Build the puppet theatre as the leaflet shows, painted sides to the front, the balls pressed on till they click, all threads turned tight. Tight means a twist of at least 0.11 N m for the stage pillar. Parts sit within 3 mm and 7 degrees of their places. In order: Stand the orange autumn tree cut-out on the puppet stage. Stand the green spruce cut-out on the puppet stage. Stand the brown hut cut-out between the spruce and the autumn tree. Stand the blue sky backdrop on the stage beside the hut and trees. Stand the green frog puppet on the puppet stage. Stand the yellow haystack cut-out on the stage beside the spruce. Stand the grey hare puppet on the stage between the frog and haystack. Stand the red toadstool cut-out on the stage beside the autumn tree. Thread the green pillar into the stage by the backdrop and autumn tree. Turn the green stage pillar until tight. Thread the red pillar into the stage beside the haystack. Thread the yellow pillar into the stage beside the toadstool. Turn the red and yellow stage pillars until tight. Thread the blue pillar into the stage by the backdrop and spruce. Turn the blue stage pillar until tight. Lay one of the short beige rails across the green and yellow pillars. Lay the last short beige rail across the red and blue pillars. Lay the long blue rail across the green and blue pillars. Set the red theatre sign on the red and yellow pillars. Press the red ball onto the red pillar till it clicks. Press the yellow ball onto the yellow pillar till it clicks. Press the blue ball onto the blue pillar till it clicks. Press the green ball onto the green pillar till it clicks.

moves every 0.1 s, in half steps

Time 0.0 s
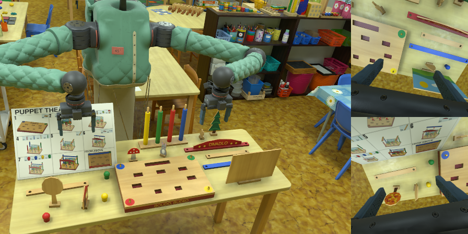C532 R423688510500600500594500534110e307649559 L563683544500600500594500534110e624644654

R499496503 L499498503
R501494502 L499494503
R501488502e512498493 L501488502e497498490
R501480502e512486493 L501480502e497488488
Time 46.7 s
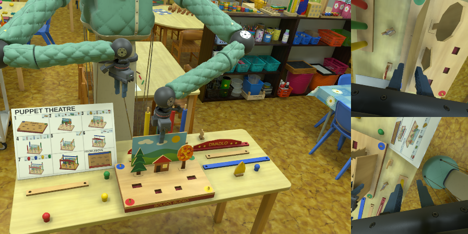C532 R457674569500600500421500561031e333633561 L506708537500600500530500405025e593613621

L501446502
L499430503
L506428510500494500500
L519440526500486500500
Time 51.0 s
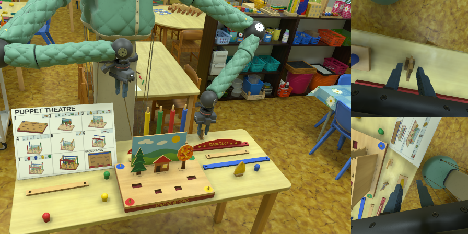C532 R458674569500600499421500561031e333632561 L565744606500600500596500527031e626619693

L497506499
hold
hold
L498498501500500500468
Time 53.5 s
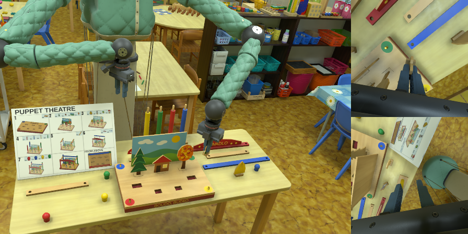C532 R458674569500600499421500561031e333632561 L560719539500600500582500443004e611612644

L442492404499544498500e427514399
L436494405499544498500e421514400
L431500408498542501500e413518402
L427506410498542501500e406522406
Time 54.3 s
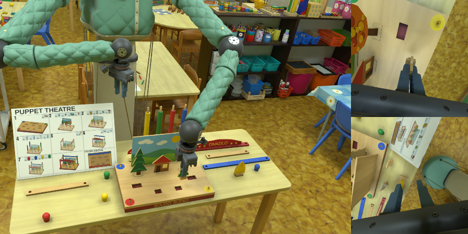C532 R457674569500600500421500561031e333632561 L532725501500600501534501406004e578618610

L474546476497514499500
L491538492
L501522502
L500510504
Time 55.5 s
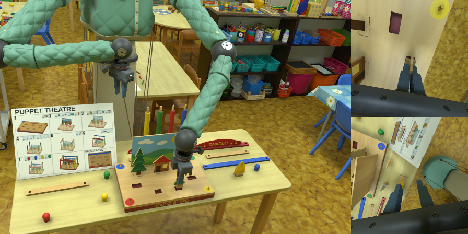C532 R457674569500600499421500561031e333633561 L530733499500600499530500405004e571623607

hold
hold
L499502503
L499508503
L499512503
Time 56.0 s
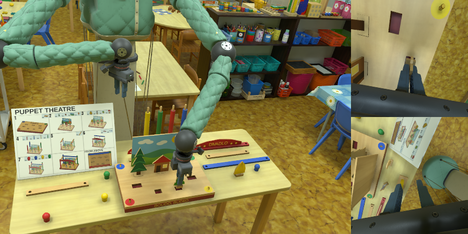C532 R457674569500600499421500561031e333632561 L529734499500600500530500405004e570624607

L501510502
L500508504
L500508504
L499512503
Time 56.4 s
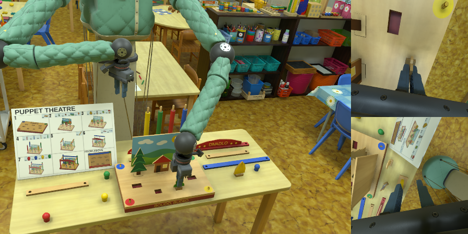C532 R457674569500600500421500561031e333632561 L530737499500600500530500405004e569626607

L501514502
L501510502
hold
hold
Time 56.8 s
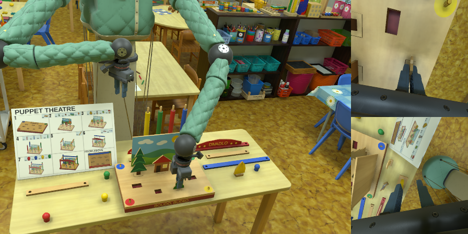C532 R457674569500600499421500561031e333632561 L530739499500600500530500405004e568627607

L500498504500500500521
Le476504486
hold
hold
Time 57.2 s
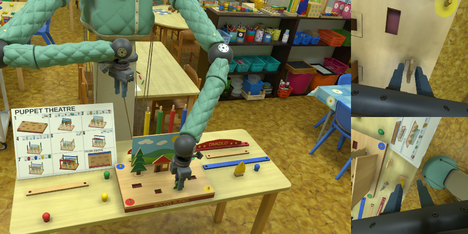C532 R457674569500600500421500561031e333632561 L529739499500600500530500405025e567626607

L501492502
L501476502
L500458504
L502438503
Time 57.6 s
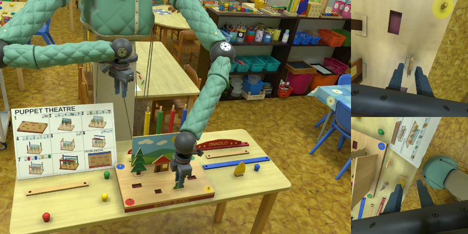C532 R457674569500600500421500561031e333632561 L529734499500600500530500405025e569624607

L505424504
L524424514e528466505
L546438527500500500506e540470516
L574450540e552476530
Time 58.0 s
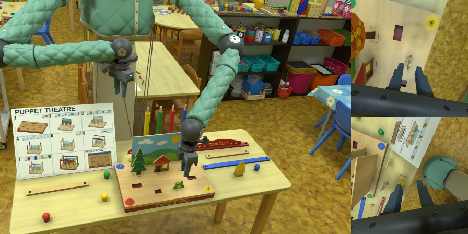C532 R457674569500600500421500561031e333632561 L536721502500600499530499405025e579616610

L588462548501498502500e556486541
L599470551e557486546
L600478553e552488546
L598484554500498500500e548490546
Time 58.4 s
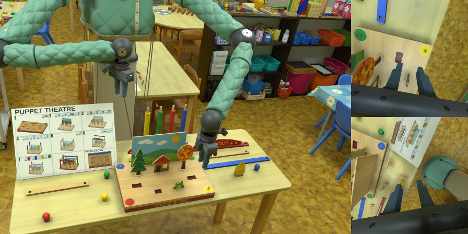C532 R458674569500600499421500561031e333632561 L553716511500600500531500405031e594611621

L601486555e545494550
L597490555e540498549
L601492555e537498548
L598496554502498499500e532498546
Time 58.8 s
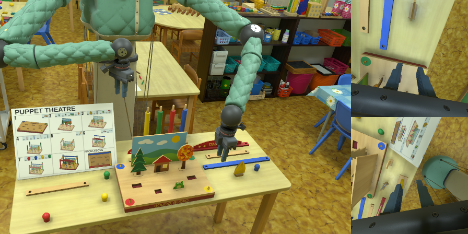C532 R458674569500600499421500561031e333632561 L577714523500600499532500405031e606608635

L597498552e528498544
L596504553500498500500e525500539
L592510551e520504535
L582518545
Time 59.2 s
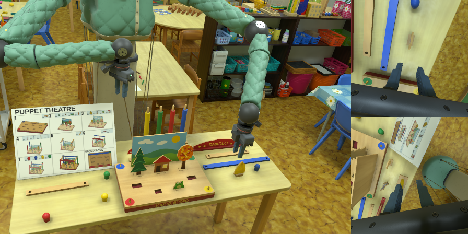C532 R458673569500600499421500561031e333632561 L597716533500600500533500406031e614606646

L568528537
L541534523
L518532511
L500520504
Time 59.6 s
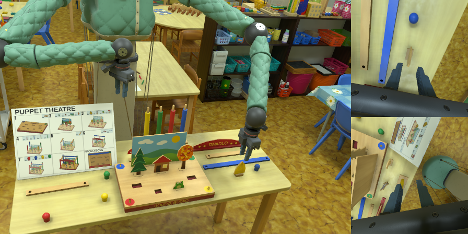C532 R458673569500600499421500561031e333632561 L605723537500600500533500406031e615609650

hold
L498496501
hold
hold
hold
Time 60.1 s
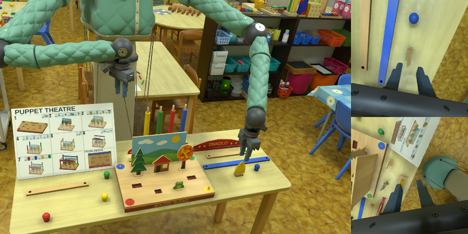C532 R458673569500600499421500561031e333633561 L605724537500600500533500406031e615610650

hold
hold
L496496500
L493496500
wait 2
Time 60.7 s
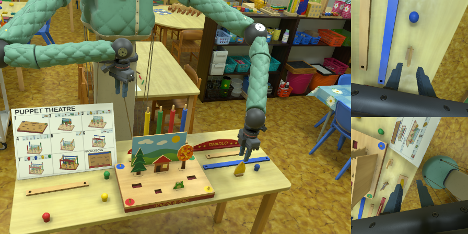C532 R458674569500600499421500561031e333633561 L604724536500600500533500406031e615610650

hold
L499516503500498500500
L499536503
L497552502e469534467
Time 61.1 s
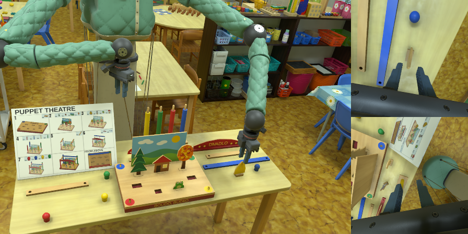C532 R458673569500600499421500561031e333633561 L604727537500600500534500406031e614612649

L497550502501500497500
L498538501
L499522503
L497506502
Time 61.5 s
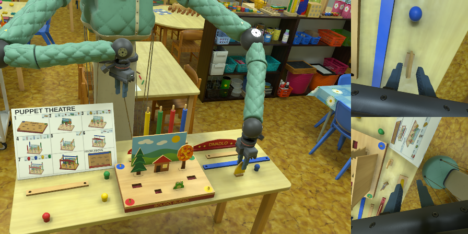C532 R458674569500600499421500561031e333632561 L605736537501600500534500406031e611616647

L497500502
hold
L498496501500500500468
hold
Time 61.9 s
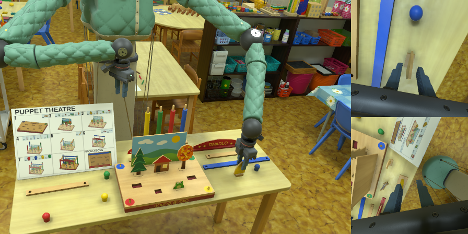C532 R458673569500600499421500561031e333632561 L604737537501600500534500406031e611617647

hold
hold
hold
hold
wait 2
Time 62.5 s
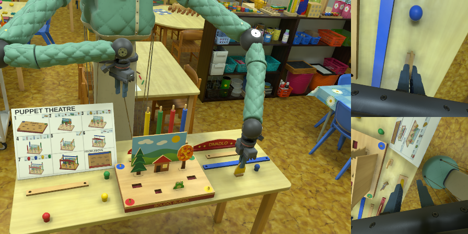C532 R458673569500600499421500561031e333632561 L604737537500600500534500406004e611617647

hold
L497478502
L494460501
L476446495
L454446488
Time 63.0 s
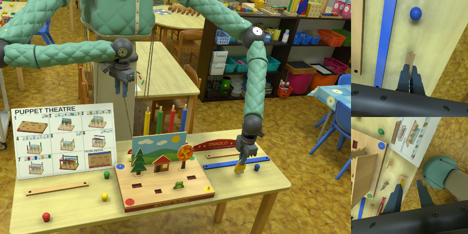C532 R458673569500600499421500561031e333632561 L603731536501600500534500406004e613614648

L426452476e482488462
L406458469e474494451
L394466464500502500500e466500446
L395470466e463506445
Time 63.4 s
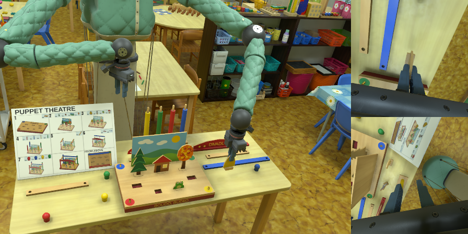C532 R458674569500600499421500561031e333632561 L585723530501600500534500406004e610611642

L393476467e459508441
L390478466e454510437
L393480467500502500500
L395482466
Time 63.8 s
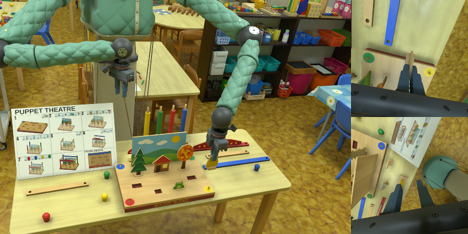C532 R458674569500600499421500561031e333632561 L564719523501600500533500406004e604611633

L391484464
L394486464e439512434
L393486467e437510435
L390486466498502501500e431514433
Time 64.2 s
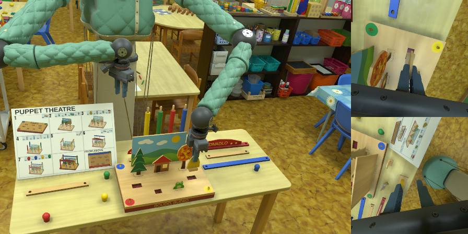C532 R458674569500600499421500561031e333632561 L542716516501600500532500405004e594612621

L393490467e429518437
L393490467e423516436
L393490467
L393492467500502500500
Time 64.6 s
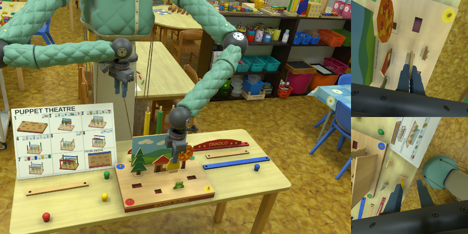C532 R457673569500600499421500561031e333632561 L519715509500600500532500405004e581613610

L395498466
L396500468e407518443
L400504468e403516445
L409510470e402522450
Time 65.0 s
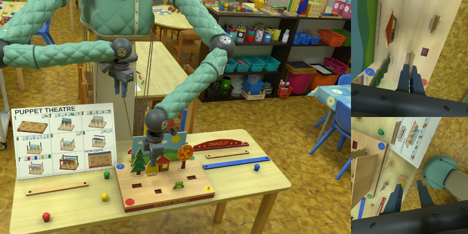C532 R457674569500600500421500561031e333632561 L500715503501600500531500405004e565616600

L422522478e409530463
L445530485
L473534493498502501500
L493532500
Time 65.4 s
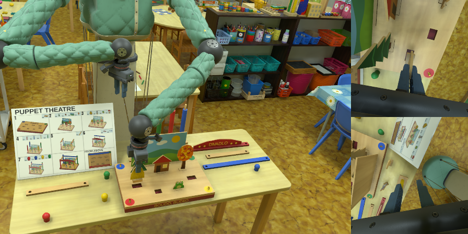C532 R457674569500600499421500561031e333633561 L485721498501600500531500405004e553621596

L504522502
hold
hold
L499496503
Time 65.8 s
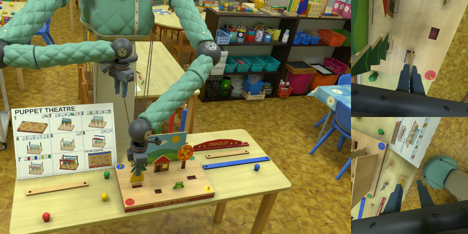C532 R458674569500600499421500561031e333632561 L485725498500600500530500405004e551622596

hold
hold
hold
hold
L505496504
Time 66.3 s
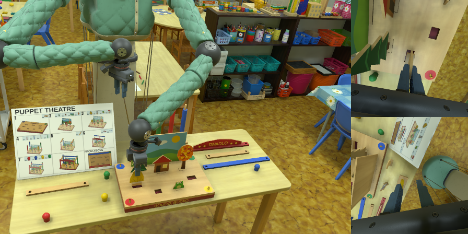C532 R457674569500600500421500561031e333633561 L485725498500600500530500405004e551622596

L506496506
hold
hold
L502498503
